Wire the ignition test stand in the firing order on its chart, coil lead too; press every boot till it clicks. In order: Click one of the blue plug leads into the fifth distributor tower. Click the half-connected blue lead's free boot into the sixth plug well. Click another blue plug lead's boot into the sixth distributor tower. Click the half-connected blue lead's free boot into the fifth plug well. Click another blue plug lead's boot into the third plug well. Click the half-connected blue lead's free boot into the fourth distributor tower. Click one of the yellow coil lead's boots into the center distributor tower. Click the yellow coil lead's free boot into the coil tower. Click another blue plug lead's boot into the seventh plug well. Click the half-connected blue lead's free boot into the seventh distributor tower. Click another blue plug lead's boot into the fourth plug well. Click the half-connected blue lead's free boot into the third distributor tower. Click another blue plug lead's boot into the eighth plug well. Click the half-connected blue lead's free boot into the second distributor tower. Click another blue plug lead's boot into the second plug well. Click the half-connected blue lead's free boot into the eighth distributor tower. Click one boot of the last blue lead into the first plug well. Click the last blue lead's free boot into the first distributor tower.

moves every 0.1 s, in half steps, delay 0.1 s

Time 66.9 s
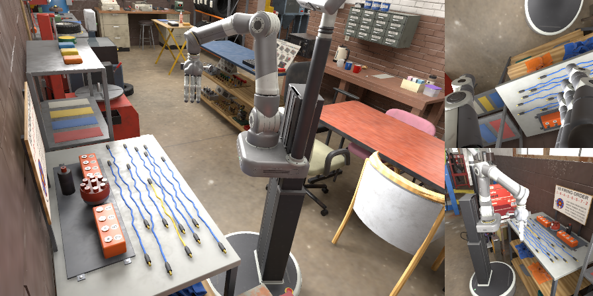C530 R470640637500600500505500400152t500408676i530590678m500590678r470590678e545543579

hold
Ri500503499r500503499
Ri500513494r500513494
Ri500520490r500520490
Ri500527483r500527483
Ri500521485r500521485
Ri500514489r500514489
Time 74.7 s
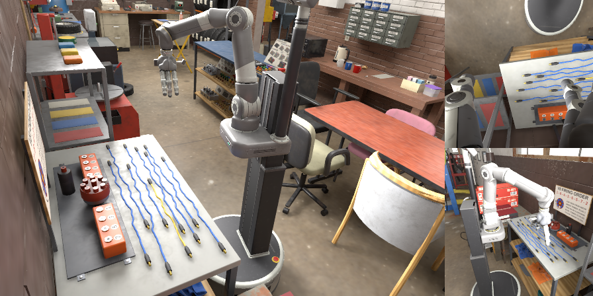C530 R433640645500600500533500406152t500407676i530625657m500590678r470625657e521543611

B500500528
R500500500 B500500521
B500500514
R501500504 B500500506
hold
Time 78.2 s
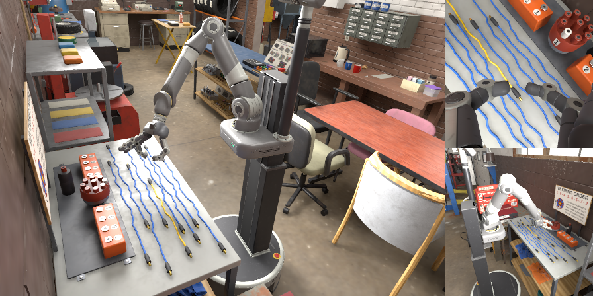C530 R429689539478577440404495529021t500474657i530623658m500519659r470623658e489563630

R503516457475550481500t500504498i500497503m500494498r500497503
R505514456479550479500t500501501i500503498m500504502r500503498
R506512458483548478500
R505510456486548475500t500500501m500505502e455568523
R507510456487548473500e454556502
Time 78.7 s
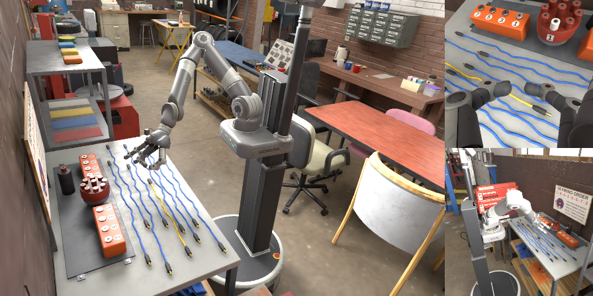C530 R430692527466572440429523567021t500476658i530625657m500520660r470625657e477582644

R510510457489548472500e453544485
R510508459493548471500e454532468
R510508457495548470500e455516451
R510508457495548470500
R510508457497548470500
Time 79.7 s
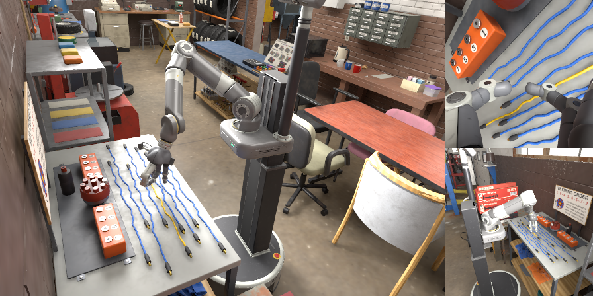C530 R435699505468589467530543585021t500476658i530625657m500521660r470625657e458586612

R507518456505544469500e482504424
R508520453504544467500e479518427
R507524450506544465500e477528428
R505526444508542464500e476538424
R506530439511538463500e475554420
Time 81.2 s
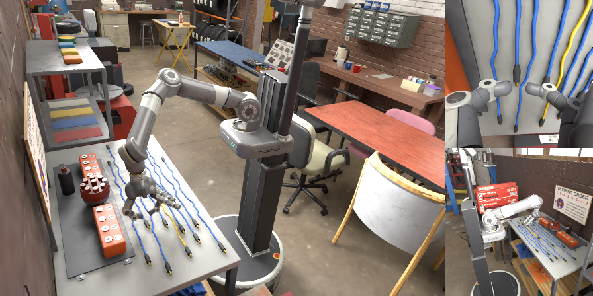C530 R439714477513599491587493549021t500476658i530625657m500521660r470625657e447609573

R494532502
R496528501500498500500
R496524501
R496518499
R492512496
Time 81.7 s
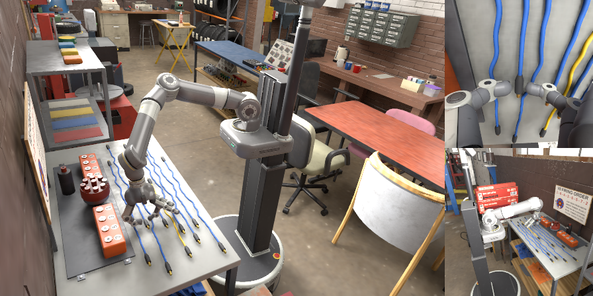C530 R437722477513599491586493551021t500476658i530625657m500521660r470625657e446614572

R489506493
R495508497
R503510501
hold
R505506503500500500500
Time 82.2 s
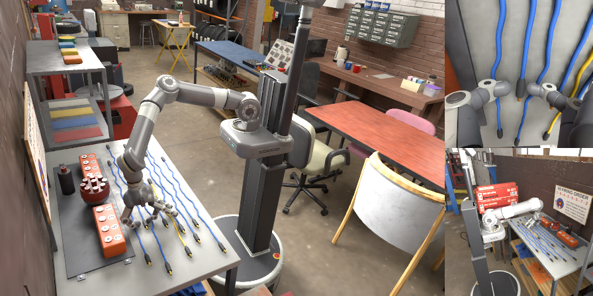C530 R436723477512599491586494551022t500476658i530625657m500521660r470625657e446615571

Rt500501500
hold
R503506501t500506500m500496500
Rm500495500
Rm500495500
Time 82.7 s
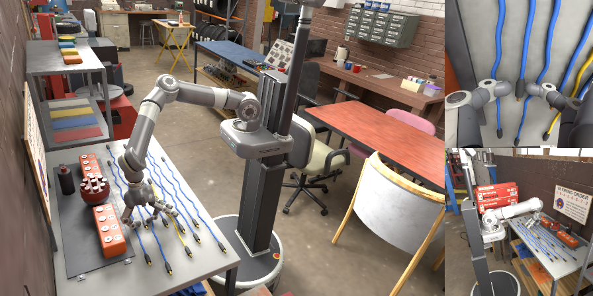C530 R436723476512599490586495551016t500478658i530625657m500518660r470625657e446614571

Rt500504500m500495500
Rm500495500
Rt500504500m500499500
Rt500503499i500499500m500495498r500499500
Rt500509495i500496503m500485492r500496503
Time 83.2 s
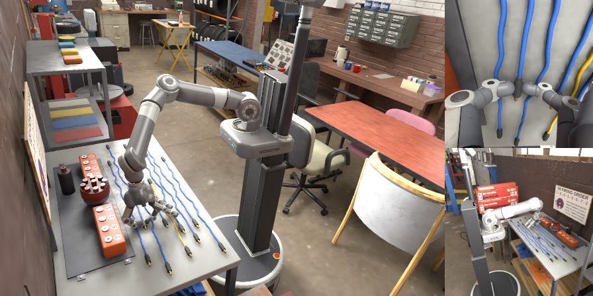C530 R436723477512599491586495551010t500481658i530624658m500515660r470624658e446614571

Rt500514492i500493506m500477486r500493506
Rt500515491i500492506m500476484r500492506
R501506504t500516491i500492506r500492506
Ri500492506m500476484r500492506
Ri500492505r500492505
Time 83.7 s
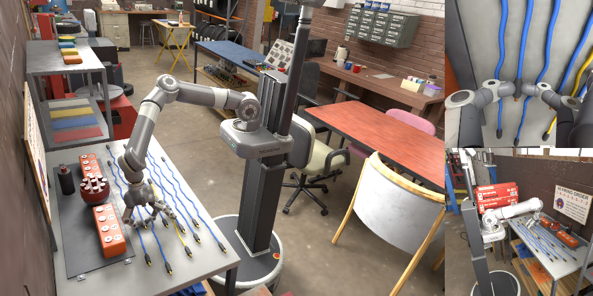C530 R437723477512599491586494551007t500482657i530615665m500513659r470613666e446615571

Ri500492505r500492505
R501506502i500492505r500492505
Ri500492505r500492505
hold
Ri500512491r500514490
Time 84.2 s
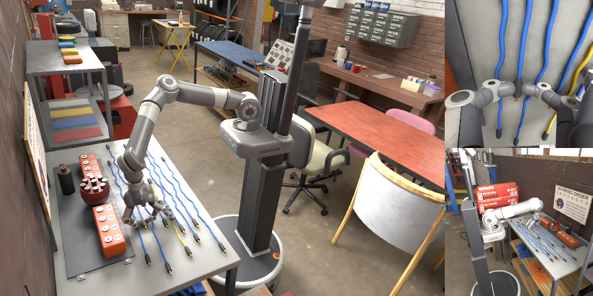C530 R437723477513599491586493551007t500482658i530611667m500513660r470607670e446615571

Ri500512491r500514490
Ri500511491r500514490
Ri500507494m500475484r500510492
hold
R500506500
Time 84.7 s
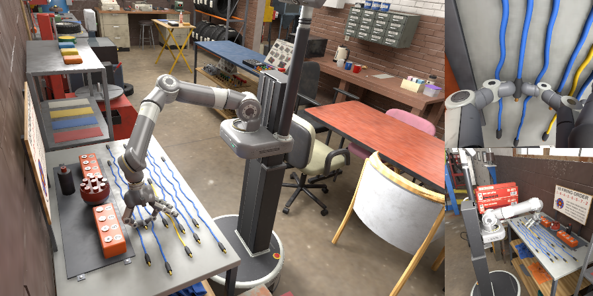C530 R437723477512599491586494551007t500482657i530627655m500513660r470625657e446615571

Rr500503497
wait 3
R498478501501494504500
R493448504504490511500e509462503
R483424512509482520500e519440500
R473418521512476530500e526428496
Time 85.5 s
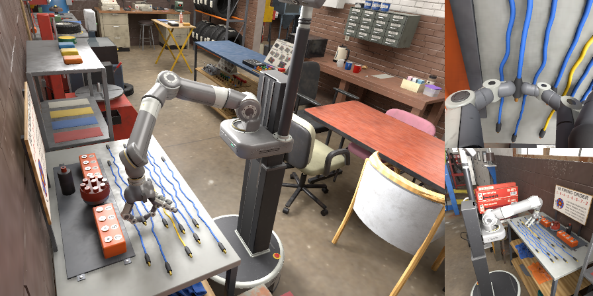C530 R434713478504600494582500558007t500482658i530627655m500513660r470625656e448607572

R466428525516472537500e530428495
R462442527517470541500
R460454527516468543500
R460464527516468543500
R463468528516468543500
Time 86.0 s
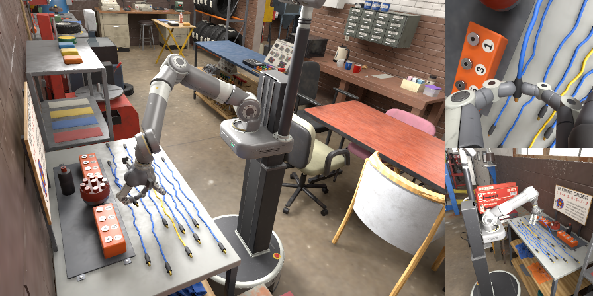C530 R423698486466594504558517580007t500482658i530627655m500513660r470625656e456589571

R461472529514468544500e521464506
R459474530514466544500e516472512
R456476533513466542500e514474512
R455476531513466542500e510478518
R451478532513466542500e503486524
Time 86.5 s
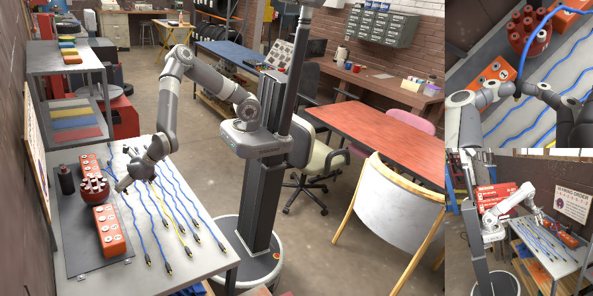C530 R411690494431573498520521596007t500482658i530627655m500513660r470625656e461581575

R448478533511464543500e499494532
R446480536511464541500e494500542
R443480533508462539500
R438480530506462540500
R435484527504464539500
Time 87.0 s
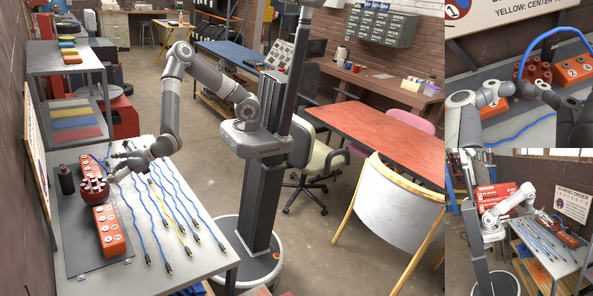C530 R395683502413544476479511597007t500482658i530627655m500513660r470625656e459582587

R433486521503466535500
R428490510499468532500
R424494499496470528500
R432502492496476522500
R444508488495482516500
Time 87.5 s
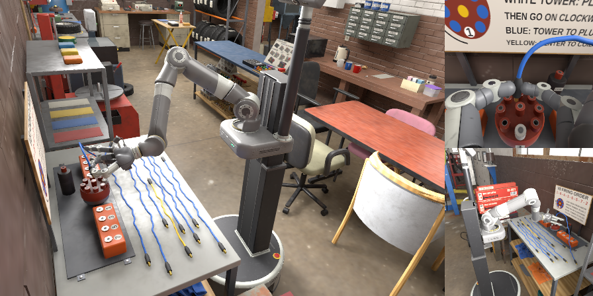C530 R375681503415518450449500586007t500482658i530627655m500513660r470625656e453592598

R460512485495486510500
R471516488495490506500
R483510493
R493504498501498502500
R500500500
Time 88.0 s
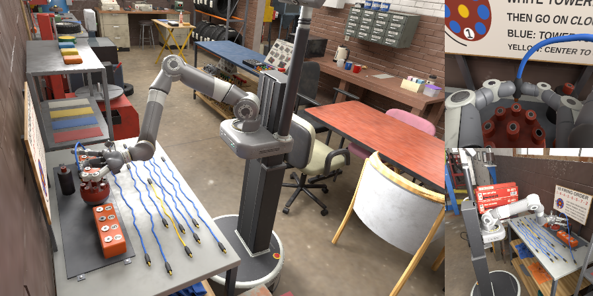C530 R369683500418514444444500583007t500482658i530627655m500513660r470625656e449599600

hold
hold
R499498498
R502502499
R504510501503502503500
R504514501506502505500
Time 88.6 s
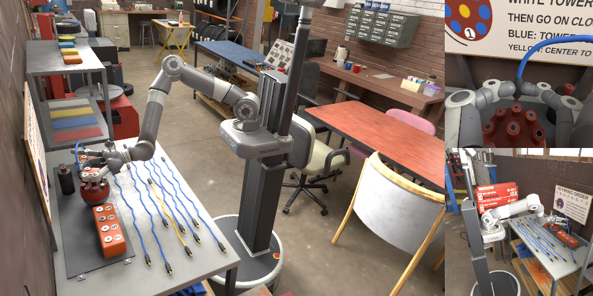C530 R370684500418514445444499583007t500482658i530627655m500513660r470625656e449600599

R502514499
R500512500
R498510501502500499500
R497508499
R499508496
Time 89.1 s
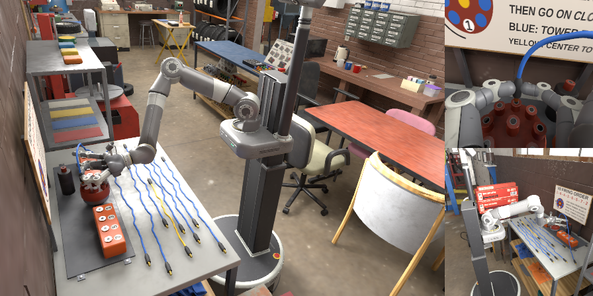C530 R370687500417514446445496583007t500482658i530627655m500513660r470625656e448602598

R499508498
R500506500
R503508501
R503508501
hold
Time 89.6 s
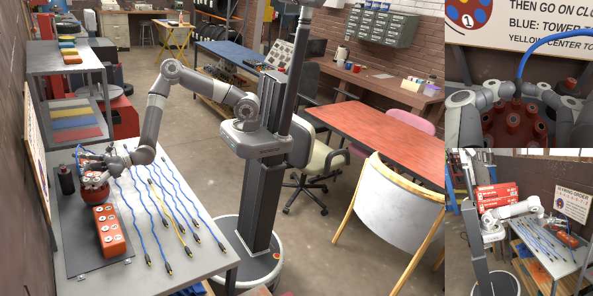C530 R370689500417514446445496583007t500482658i530627655m500513660r470625656e448604598

hold
hold
R502510499
R502516499
R502522499
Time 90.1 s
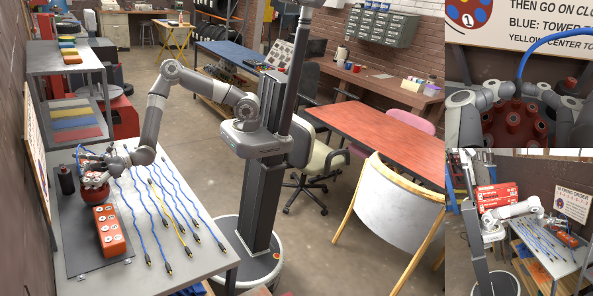C530 R370690500417514446445496583007t500482658i530627655m500513660r470625656e447605598

R502522499
R500526500
R500530500
hold
R500520500
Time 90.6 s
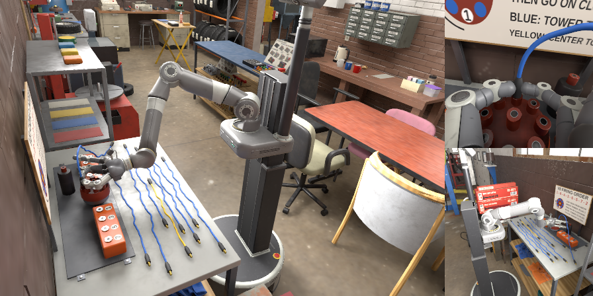C530 R370692500417513445445496583007t500483657i530627655m500513660r470625656e446607598

R500514500
R500506500
R500504500
hold
hold
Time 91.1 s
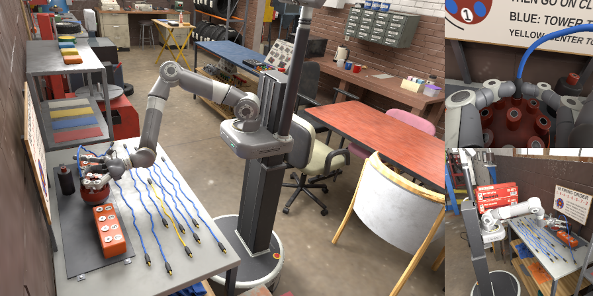C530 R370692500417514446445496583007t500483657i530627655m500513660r470625656e447606598

R501502502t500508496m500486493r500501499
R501498502t500499500m500499500r500501500
Rt500499500m500501500r500501500
R504498501497500499500t500497500m500503500
R518496505495500491500t500497499m500504499
R535492510490500480500t500494499m500507499r500499501
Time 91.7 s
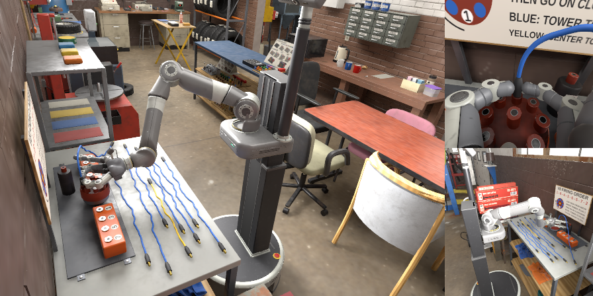C530 R372691501418515445445499583013t500480658i530627655m500516660r470626656e447605599

R552484519483500467500t500497500i500499501m500506500
R566480530480500458500
R573476546481500452500i500498501
R575474564484500448500i500499501
R564472589494500454500
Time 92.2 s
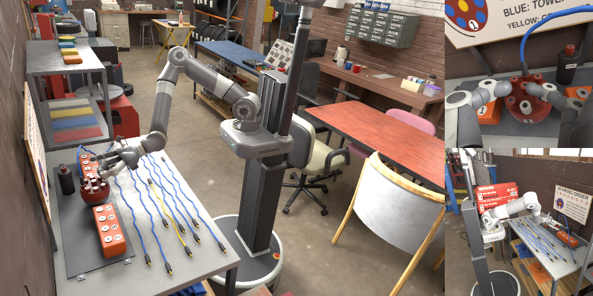C530 R390686511427537442453535581022t500476658i530625657m500521660r470625656e459587615

R551472608506496460500
R532474620518492469500
R515478627527488479500
R503484629533484485500
R493488630538480488500
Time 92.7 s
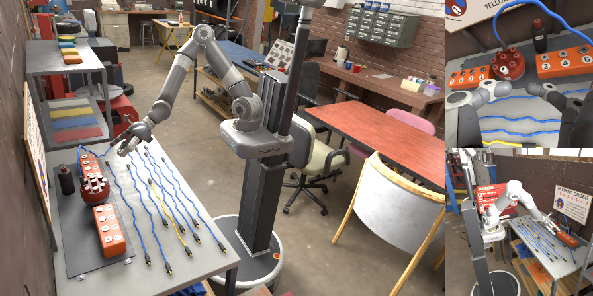C530 R399680544443563447456532584022t500476658i530625657m500522660r470625656e485566631

R485494631541476491500
R479498632542472493500
R472502630542470493500
R468508632544466492500e502520533
R466514626544462492500e488528529
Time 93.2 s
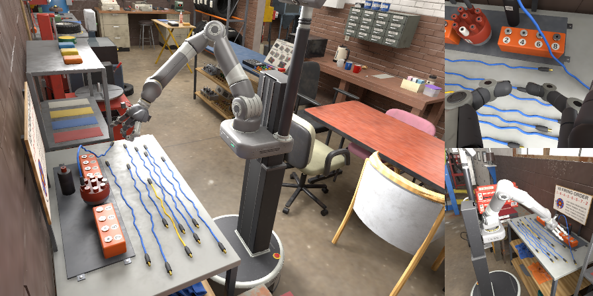C530 R394680579461584463435504576022t500476658i530625657m500522660r470625656e494567642

R462518625542460493500
R456524621539458492500
R451530616539458490500
R444540610538458488500
R436548602538458488500e424560484
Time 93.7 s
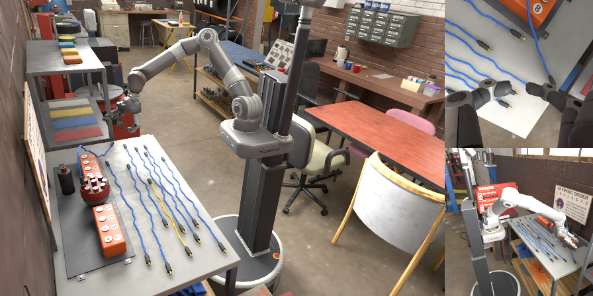C530 R383688612479596483411489543022t500476658i530625657m500522660r470625656e483578645

R426560586538460488500e411572471
R421570569536462489500e406580456
R423572543532468490500e411580444
R431568520527476493500e421578441
R444558501523482495500
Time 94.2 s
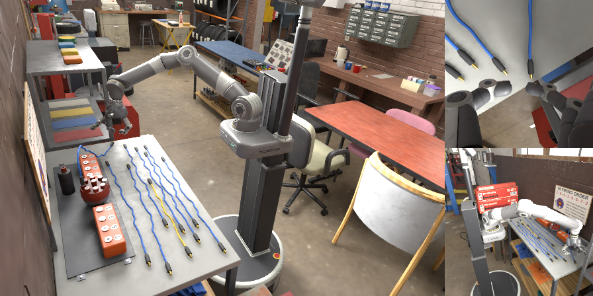C530 R364706628492600506401492509022t500476658i530625657m500522660r470625656e460600635

R457546490518486496500
R474524491511492501500
R491508499
hold
hold
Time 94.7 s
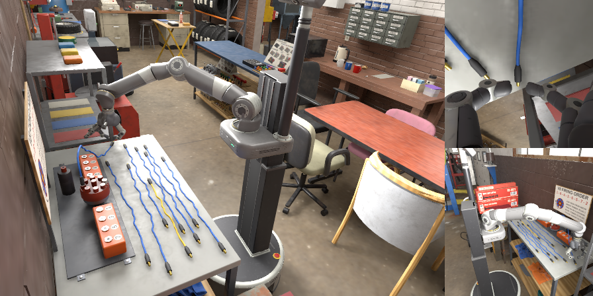C530 R358712627493599513400493503022t500476658i530625657m500522660r470625656e454607628

hold
hold
R498518501502496499500
R498536501502492499500
R498540501500492500500
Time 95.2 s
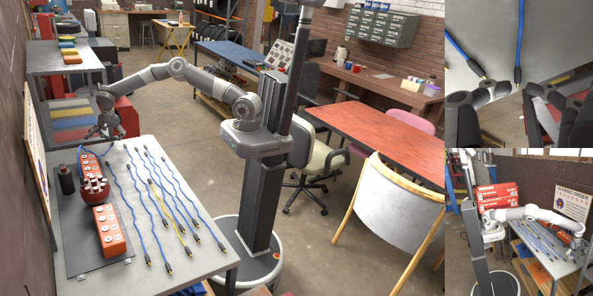C530 R357716627493599514400493499022t500476658i530625657m500522660r470625656e453610627

R498530501
R500524500500498500500
R500520500
R500518500
R500514500
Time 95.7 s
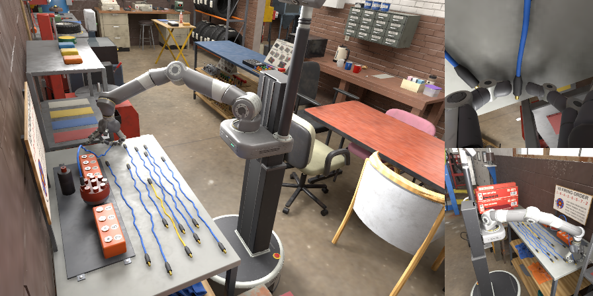C530 R357723627493599514400493497022t500476658i530625657m500522660r470625656e451614627

R500506500
R500504500
R499504498
hold
Rt500503501m500496500
Rt500504501m500495500
Rm500495500
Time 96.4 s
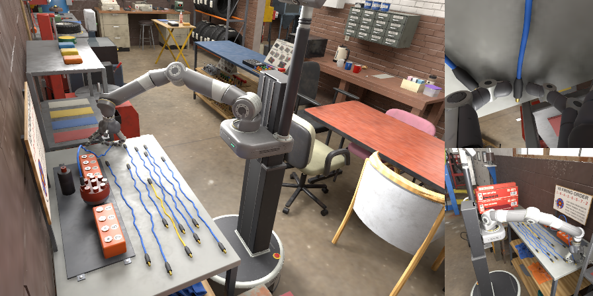C530 R357724627493599514400493497018t500478657i530625657m500520660r470625656e451614627

Rt500503501m500495500
Rt500503501m500495500
Rt500500499i500499501m500496497r500499501
Rt500506496i500495504m500487492r500496504
Rt500511492i500493506m500479486r500492507
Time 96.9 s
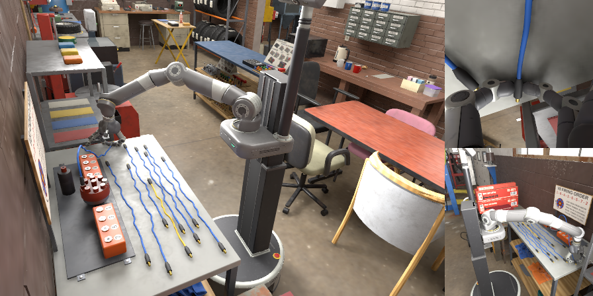C530 R357724627493599514400493497011t500481657i530625657m500515660r470625657e451614627

R501502502t500513493i500493506m500479487r500491508
Rt500514493i500492506m500478487r500492506
Ri500492506r500491507
Ri500492506r500494504
Ri500492505
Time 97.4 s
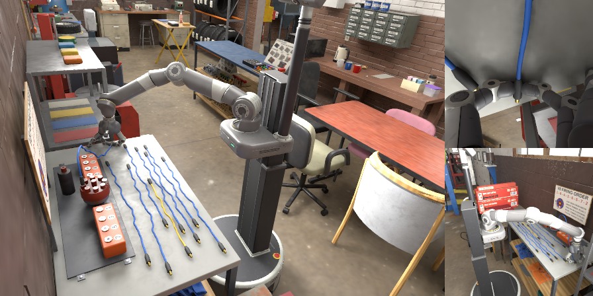C530 R357724627493599514400493497008t500482656i530615665m500513659r470610669e451614627

Ri500507494r500506496
Ri500513489r500506496
Ri500513489
Ri500509492r500505496
Ri500503497r500505496
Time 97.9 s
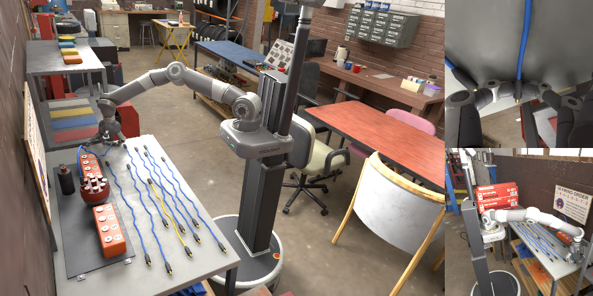C530 R357724628493599514400493497008t500482656i530626656m500514659r470612668e451614627

Ri500500501r500505496
R499500498
hold
hold
hold
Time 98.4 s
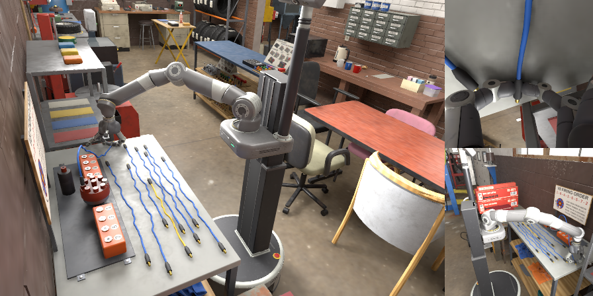C530 R357724627493599514400493497008t500482656i530623658m500514659r470613667e451614627

Ri500505495r500506496
hold
Rr500505496
Rr500509492
Rr500508493
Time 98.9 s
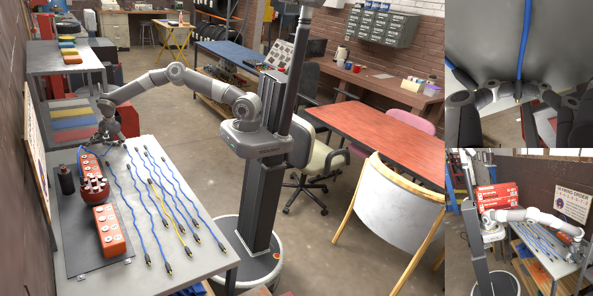C530 R357724627493599514400493497008t500482656i530625657m500514659r470620661e451614627

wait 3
R501502502
hold
hold
R500476500500502500500
R500446500498504501500e510470505
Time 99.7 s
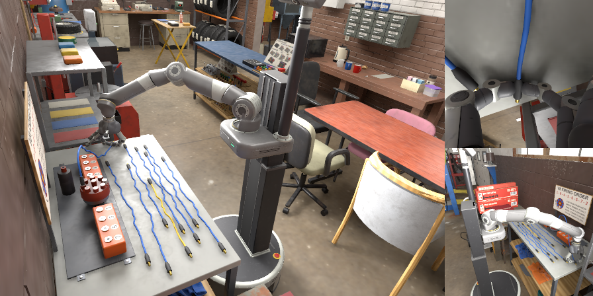C530 R357722627493599514400493498008t500482656i530625657m500514659r470626656e452613627

R500418500497506503500e518456511
R504404499495510504500e524446511
R505390494489514506500e531436513
R507380489485518507500e536432516
R507376487480524510500e545432522
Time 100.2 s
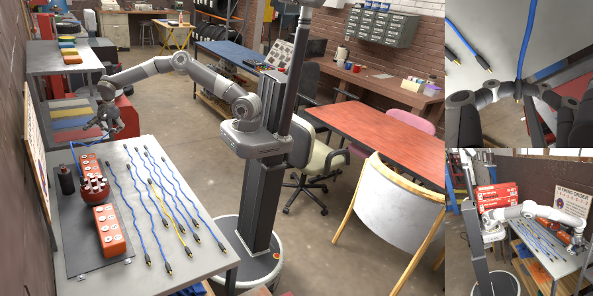C530 R358695626489599507401488510008t500482656i530625657m500514659r470626656e460597631

R507378481475530514500e552436526
R509384474471534515500e557440528
R508392464468536518500e560442529
R505406450464536520500
R507422435464536520500
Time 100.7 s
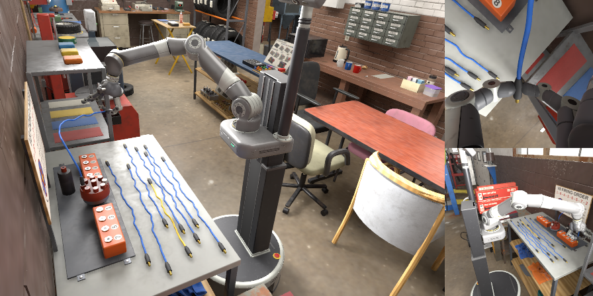C530 R359664617471595487413480545008t500482656i530625657m500514659r470626656e475579638

R506440420464536520500
R507456408463534522500
R505472404463532522500
R507486403465532523500e536470495
R506504406467528523500e524472484
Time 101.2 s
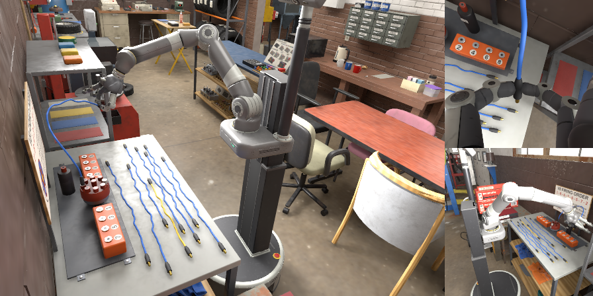C530 R360653592446580473437483576008t500482656i530625657m500514659r470626656e488568637

R508518412467524523500
R505532423469520522500
R505546436472518519500
R504556446474516519500
R503562455477516520500
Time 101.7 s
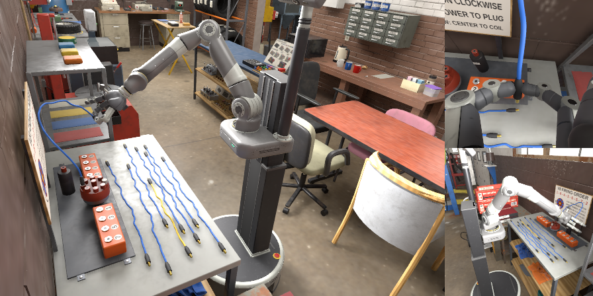C530 R361662572427559466455496589008t500482656i530625657m500514659r470626656e486563625

R499566465479516521500
R497570470482518522500
R492574473486520523500
R485574473491522524500
R479572473496524526500
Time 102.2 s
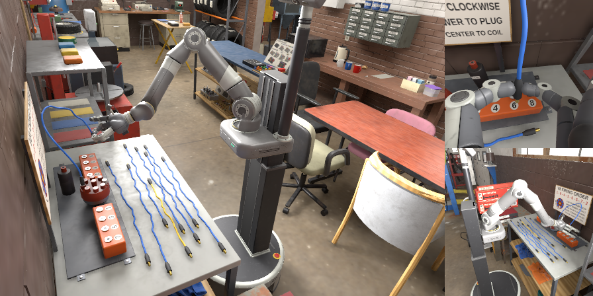C530 R359679563412537472471503596008t500482656i530625657m500514659r470626656e469574615

R473568475498524526500
R471560475499522523500
R470548478501520523500
R473536481500518519500
R478526484500514515500
